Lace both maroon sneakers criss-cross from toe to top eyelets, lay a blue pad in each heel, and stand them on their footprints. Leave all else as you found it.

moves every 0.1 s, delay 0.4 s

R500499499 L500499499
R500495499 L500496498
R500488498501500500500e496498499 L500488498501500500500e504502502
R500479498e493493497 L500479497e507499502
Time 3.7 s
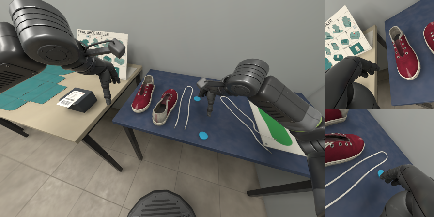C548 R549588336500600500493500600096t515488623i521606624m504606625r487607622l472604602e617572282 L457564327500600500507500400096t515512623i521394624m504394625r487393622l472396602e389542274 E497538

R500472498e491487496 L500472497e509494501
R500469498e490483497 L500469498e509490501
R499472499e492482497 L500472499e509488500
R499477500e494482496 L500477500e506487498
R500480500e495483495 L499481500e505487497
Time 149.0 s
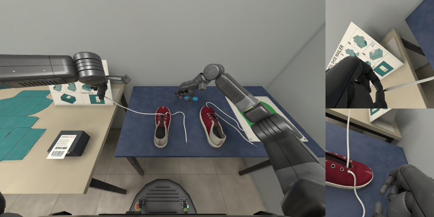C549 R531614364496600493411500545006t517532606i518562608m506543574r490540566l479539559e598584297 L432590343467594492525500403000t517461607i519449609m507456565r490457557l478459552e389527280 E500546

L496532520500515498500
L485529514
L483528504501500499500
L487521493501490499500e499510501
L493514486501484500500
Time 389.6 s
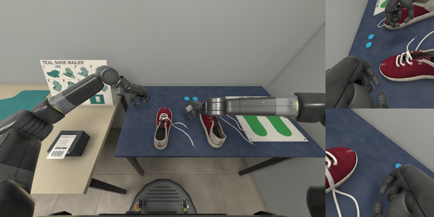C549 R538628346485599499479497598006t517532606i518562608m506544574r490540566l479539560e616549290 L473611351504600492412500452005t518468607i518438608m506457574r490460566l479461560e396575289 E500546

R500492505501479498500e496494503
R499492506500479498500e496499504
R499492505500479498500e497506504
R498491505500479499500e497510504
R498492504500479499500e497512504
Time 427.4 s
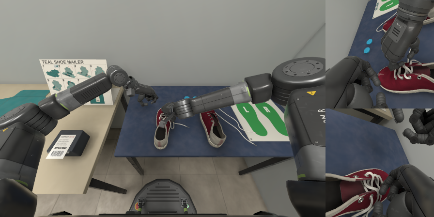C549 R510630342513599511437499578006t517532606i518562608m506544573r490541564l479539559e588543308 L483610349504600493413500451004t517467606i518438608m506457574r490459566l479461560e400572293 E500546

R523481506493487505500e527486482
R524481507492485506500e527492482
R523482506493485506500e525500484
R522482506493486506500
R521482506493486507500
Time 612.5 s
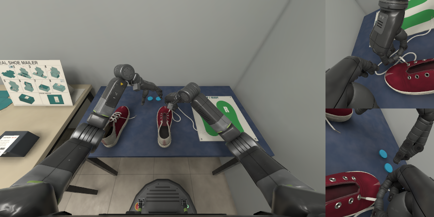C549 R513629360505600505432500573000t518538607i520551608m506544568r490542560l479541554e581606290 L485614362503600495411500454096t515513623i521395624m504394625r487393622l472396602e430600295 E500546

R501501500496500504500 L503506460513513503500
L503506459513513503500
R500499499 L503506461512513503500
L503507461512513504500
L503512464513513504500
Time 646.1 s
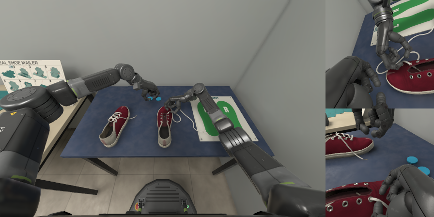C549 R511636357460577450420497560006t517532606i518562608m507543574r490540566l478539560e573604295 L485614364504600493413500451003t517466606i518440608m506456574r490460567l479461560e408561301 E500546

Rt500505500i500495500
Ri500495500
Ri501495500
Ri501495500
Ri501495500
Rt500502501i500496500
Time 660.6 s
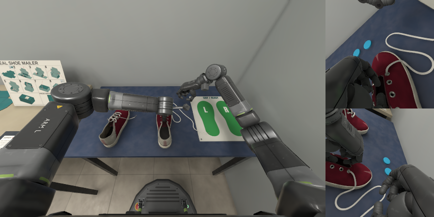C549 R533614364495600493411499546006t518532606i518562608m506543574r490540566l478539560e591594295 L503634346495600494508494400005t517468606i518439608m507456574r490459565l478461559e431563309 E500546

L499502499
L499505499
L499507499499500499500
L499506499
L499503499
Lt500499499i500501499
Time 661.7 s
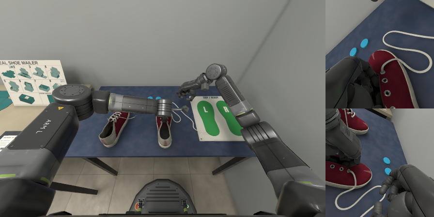C549 R533614364495600493411499546006t518532606i518562608m506543574r490540566l478539560e591594296 L503637346496600494508494400003t517466606i518440607m507456574r490460566l478461559e431565309 E500546

Lt499500500m500500497l500500498
Lm500500499r500499499
L499499499502499501500m500500501
L498499498505497501500t500500501r500499501l500500501
L498500498507497501500m500500502r500500502l500500502
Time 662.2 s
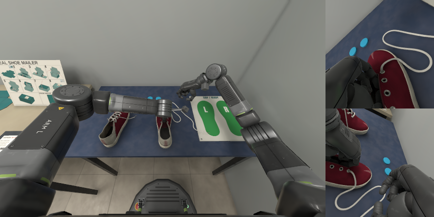C549 R533614364495600493411499546006t518532606i518562608m506543574r490540566l478539560e591594296 L503637346496600493508494401000t518463605i519443607m507456568r490460561l479460555e431565309 E500546

L498500498506497500500t500501501m500500502r500500502
L499500498504498500500m500500503r500501502l501500502
L499500498
Lr500500502
Lt500503501i499497501m499500503r500500502l500500502
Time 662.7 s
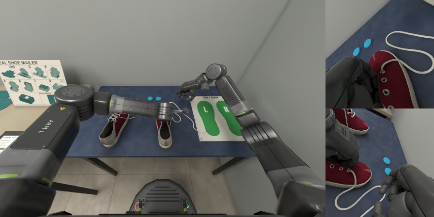C549 R533614364495600493411499546006t518532606i518562608m506543574r490540566l478539560e591594296 L502637346495600500511500401000t517463606i518443607m507456569r490459562l478460556e432566309 E500546

Lt500504501r500500502
Lt500504501m499500504r500500502
Lt500503500i500499500m500500504l500501501
L499501499500500500500m500499505
Lm500499505
Lt501501500m500499505
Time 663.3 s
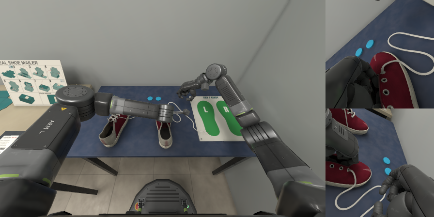C549 R533614364495600493411499546006t518532606i518562608m506543574r490540566l478539560e591594296 L502637346495600502512503401002t517465606i518440608m506457571r490460565l479460559e432566309 E500546

Lt501500500
hold
hold
Lt500499500
hold
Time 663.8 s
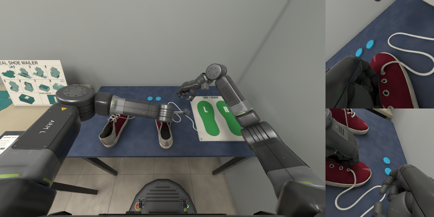C549 R533614364495600493411499546006t518532606i518562608m506543574r490540566l478539560e591594296 L502637346495600502512503401005t517468606i518439608m506457574r490460566l479461560e432566309 E500546

hold
hold
Lt499499500
hold
Li500501500m499500502
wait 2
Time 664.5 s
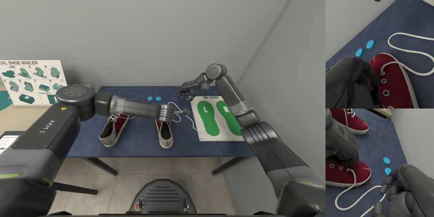C549 R533614364495600493411499546006t518532606i518562608m506543574r490540566l478539560e591594296 L502637346495600502513503401004t518467606i518439608m506456575r490460566l479461560e432566309 E500546

Lm500500501
hold
hold
hold
Lt501501500i500499500
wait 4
Lm501499501
hold
Lt499501501
hold
hold
Lm499500500
Li499499501
hold
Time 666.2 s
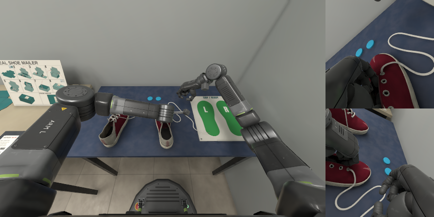C549 R533614364495600493411499546006t518532606i518562608m506543574r490540566l478539560e591594296 L502637346495600503513503401003t518467606i518440608m507456575r490460566l479461560e432566309 E500546

Lt500499500
hold
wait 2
Lt500500499i499498500
Lm500501501
hold
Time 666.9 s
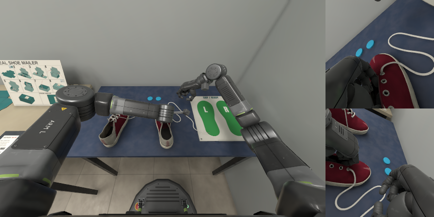C549 R533614364495600493411499546006t518532606i518562608m506543574r490540566l478539560e591594296 L502637346495600503512503401003t517466607i518440608m506456574r490460566l479461560e432566309 E500546

hold
hold
Lt500500501
hold
Li499499501
Lt500501500
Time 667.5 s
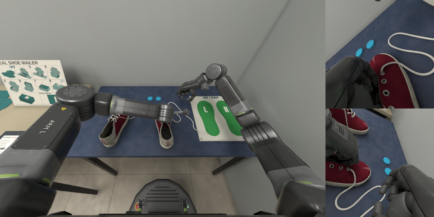C549 R533614364495600493411499546006t518532606i518562608m506543574r490540566l478539560e591594296 L502637346495600503513503401003t517466606i518439608m506457574r490460566l479461560e432566309 E500546

hold
Lt501501500
Lm500499500
hold
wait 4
Lt499500500m500501500
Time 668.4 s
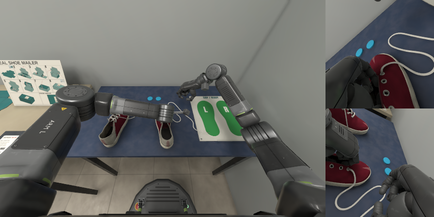C549 R533614364495600493411499546006t518532606i518562608m506543574r490540566l478539560e591594296 L502637346495600503513503401004t518467606i518439608m506456574r490460566l479461560e432566309 E500546

Li499500500
hold
Li500500501
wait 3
Lt500500501
Lm500499501
Li499499500
hold
Lm499500500
hold
hold
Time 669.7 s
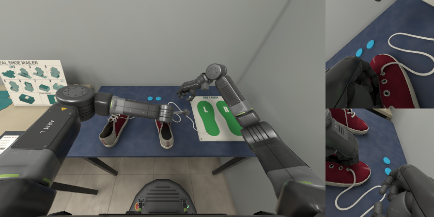C549 R533614364495600493411499546006t518532606i518562608m506543574r490540566l478539560e591594296 L502637346495600503513503401003t517467607i518440608m506457574r490460566l479461560e432566309 E500546

Lt500500499
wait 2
Lm500500501
hold
Lm501500501
hold
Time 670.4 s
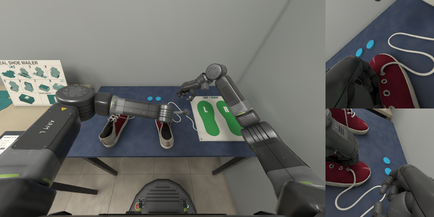C549 R533614364495600493411499546006t518532606i518562608m506543574r490540566l478539560e591594296 L502637346495600503513503401003t517466606i518440608m506456574r490460566l479461560e432566309 E500546

Li500499500
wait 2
L498502498499497500500
L497502497499494500500
L497503496498493500500i499498501m499500500
L498503496498494500500
L498503497499496500500
hold
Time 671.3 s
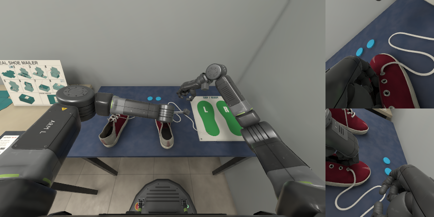C549 R533614364495600493411499546006t518532606i518562608m506543574r490540566l478539560e591594296 L502637346495600502515503401003t517466606i518440607m507456574r490460566l479461560e432566309 E500546

hold
Lt500498500i500502500
Lt500496500i500505500
hold
Li500505500
Li501505500
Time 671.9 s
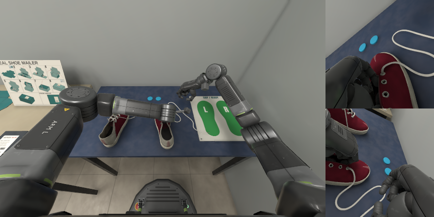C549 R533614364495600493411499546006t518532606i518562608m506543574r490540566l478539560e591594296 L502637345495600501522502402004t517466606i518439608m506456574r490460566l479461560e434567309 E500546

Lt500499500i501505500
Lt500498500i501505499
Lt500497501i500505499
Lt500496501i500505499
Lt500496500
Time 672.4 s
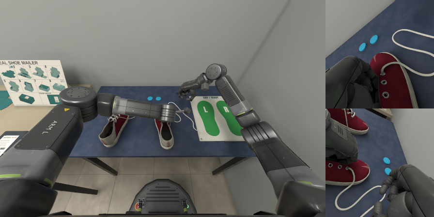C549 R533614364495600493411499546006t518532606i518562608m506543574r490540566l478539560e591594296 L502637345495600501522502402000t517463606i519445608m506457573r490460566l479461560e434567309 E500546

Lt500495499i501504498
Lt501497498
Lt501495497i501506496m500500499r500500497l501499498
Lm500500497
Lt501495497l501500497
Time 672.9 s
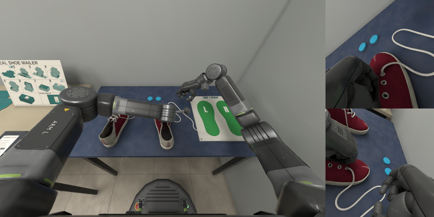C549 R533614364495600493411499546006t518532606i518562608m506543574r490540566l478539560e591594296 L502638345495600501522502402000t517461608i519449609m506457573r490460566l479461560e434567309 E500546

L499498499m500500497r500500497l500500497
L499494499m500500497
L499491500i501505496m500500497r500500497l500500498e500493501
L500490500t501496498i501504497m500499498l500499498e500492501
L500490500499501500500r499499498
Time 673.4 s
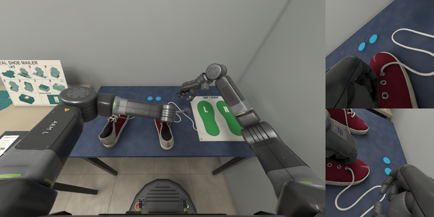C549 R533614364495600493411499546006t518532606i518562608m506543574r490540566l478539560e591594296 L502638345495600501522502402000t517461607i519449609m506457570r490460563l479461557e434568309 E500546

L500489500498502499500m500500501r499499499l500499500
L499492501r500499500
hold
hold
L496493499500500502500
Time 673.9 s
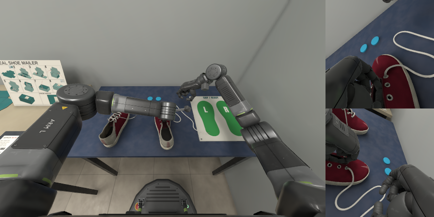C549 R533614364495600493411499546006t518532606i518562608m506543574r490540566l478539560e591594296 L502634345495600500521501402000t517461607i519449609m506456566r490459560l479460554e434565309 E500546

L492487499499499504500
L485485499498497508500
L480488500497495513500
L477490500496494516500
L477491500496494516500e511488502
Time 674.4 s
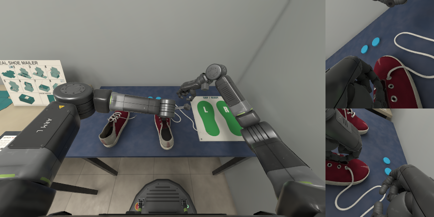C549 R533614364495600493411499546006t518532606i518562608m506543574r490540566l478539560e591594295 L501632346494600499520500402000t517460607i519449609m506456568r490459560l478459554e433564309 E500546

L480493500497495513500
L485495500498497510500
L492497500499498505500
hold
L499499499
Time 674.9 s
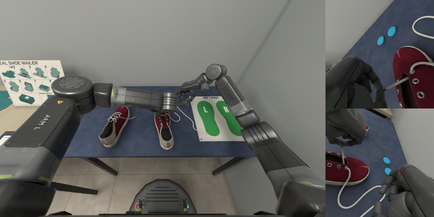C549 R533614364495600493411499546006t518532606i518562608m506543574r490540566l478539560e591594295 L490627345472596491529499404000t517460607i519449609m506456568r490459560l478459554e435559310 E500546

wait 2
L489492495
L477485491500499500500
L465476486500498500500
L458471482500498500500e458477490
L454467481500498500500e457464486
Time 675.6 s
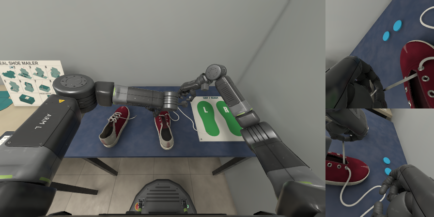C549 R533615364495600493411499546006t518532606i518562608m506543574r490540566l478539560e591594295 L487626346466594489531500405000t517460607i519449609m506456568r490459560l478459554e437557311 E500546

L454467480500498500500e457465482
L454466480500497500500e457470478
Re499500500 L454467481e459469474
L454467481499498501500e460470470
L455468481499498501500e459479467
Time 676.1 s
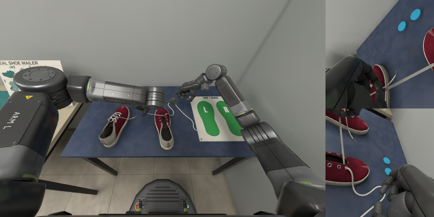C549 R533615364495600493411499546006t518532606i518562608m506543574r490540566l478539560e591594295 L471615339467594489533500406000t517460607i519449609m506456568r490459560l479459554e420548306 E500546

L457469482499497501500e461486466
L462473484
L473480488500499500500
L484488492
L491493496
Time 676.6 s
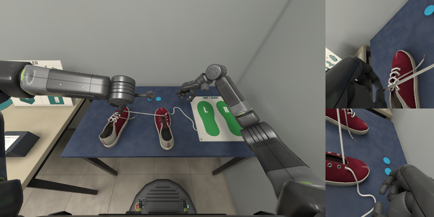C549 R533615364495600493411499546006t518532606i518562608m506543574r490540566l478539560e591594296 L448598329467594487537500407000t517460607i519449609m506456568r490459560l478459554e399533292 E500546

L493493497
L493493497
L493494496
L496496497
hold
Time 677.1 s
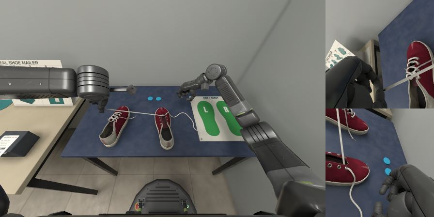C549 R533614365496600493411499546006t518532606i518562608m506543574r490540566l478539560e591594296 L436590324468594487538500408000t517460607i519449609m506456568r490459560l478459554e388531281 E500546

hold
hold
L500499499
hold
hold
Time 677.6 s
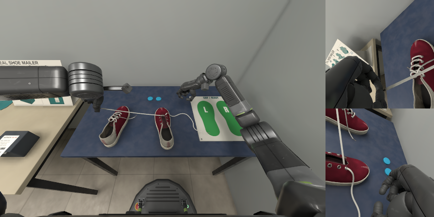C549 R533614364496600493411499546006t518532606i518562608m506543574r490540566l478539560e591594296 L433588323467594487538500408000t517460607i519449609m506456568r490459560l479459554e386531278 E500546

hold
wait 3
L509510502501500498500
L519522506502500497500
L528534509502500495500
L532538512502500494500e522513527
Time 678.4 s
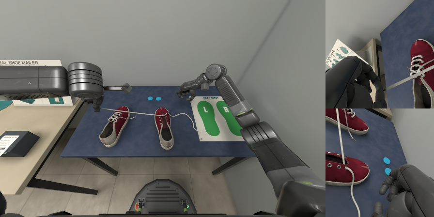C549 R533614364496600493411499546006t518532606i518562608m506543574r490540566l478539560e591594296 L433588323467594486538500408000t517460607i519449609m506456568r490459560l479459554e385531278 E500546

L530543513503501493500
L523545514503504493500
L503544513502508495500
L486541511501510498500e487521492
L483531501501501499500t501495497m500500499e489515493
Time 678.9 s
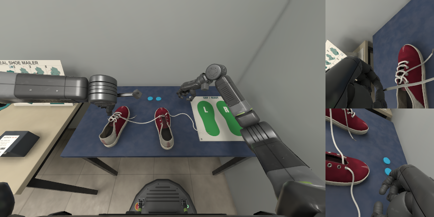C549 R533614365496600493411499546006t518532606i518562608m506543574r490540566l478539560e591594296 L443600327473596489539500408000t517460607i519449609m506456568r490459560l479459554e392535286 E500546

L491522490501489499500i501505496r499499499l500500499e502512503
L499514483501481500500m500499498r499499498
L503509482500480500500t501497498i501504497m500500499r500500499
L504508482500480500500m500500501l501500500
L504508482500480500500r500500501
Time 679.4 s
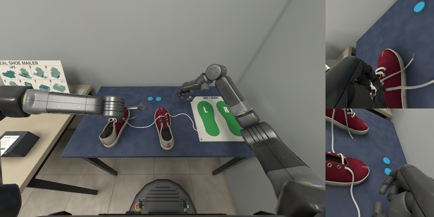C549 R533614364496600493411499546006t518532606i518562608m506543574r490540566l478539560e591594296 L444621333479597493531500405000t517460607i519449609m506456568r490459560l479459554e392546289 E500546

L504508481500480501500l501501501
L506509481500480500500t500496498r500500501e515511511
L509511479500480500500e517508512
L513513478501480499500e523504514
L523518475502482499500e532503519
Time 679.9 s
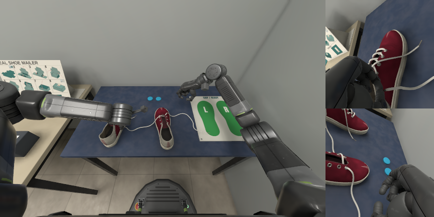C549 R533614364496600493411499546006t518532606i518562608m506543574r490540566l478539560e591594296 L445627324483598487560500420000t518461607i519449608m506456567r490458559l479459554e397552294 E500546

L530523474504484498500e537512519
L529526475508489495500m500500501e528523512
L522528477512493492500e517528505
L512527482515497491500e506528499
L505523487517499490500e494534491
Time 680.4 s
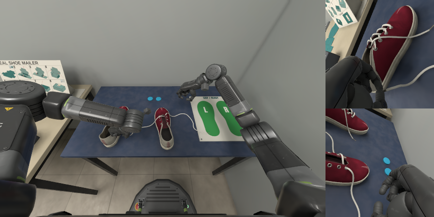C549 R533614364496600493411499546006t518532606i518562608m506543574r490540566l478539560e591594296 L452634313489598483583500445000t517461607i519448608m506456567r490459560l479460554e407556301 E500546

L502518491517500491500e482544482
L500514492515500492500e479548476
L500510489510500494500e484540477
L501506487506500497500e492529483
L502502490t500499499i500500499m500500501r500500502l500500501e498516491
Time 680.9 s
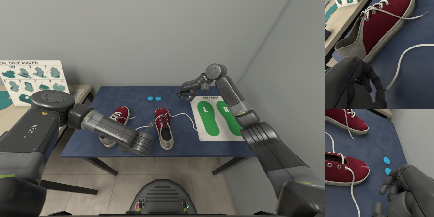C549 R533614364495600493411499546006t518532606i518562608m506543574r490540566l478539560e591594296 L462647305501600504589500455000t517461607i519448608m506456568r490459560l479460554e414569303 E500546

L501501495t500504499i499494499m500501503r500501504l500500504
Lt500507500i499491499m500500505r500501505l500501504
Li499491500m500500505r500502503l500501504
Lm500500502r500500502l500500502
Lm500500501
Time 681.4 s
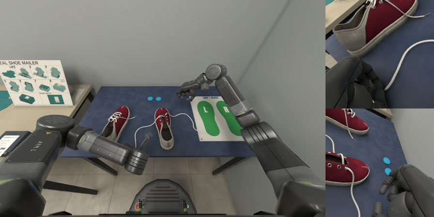C549 R533614365496600493411499546006t518532606i518562608m506543574r490540566l478539560e591594296 L463652301509598519589500455000t517461607i519448608m506456568r490459560l479460555e409587294 E500546

hold
hold
hold
hold
hold
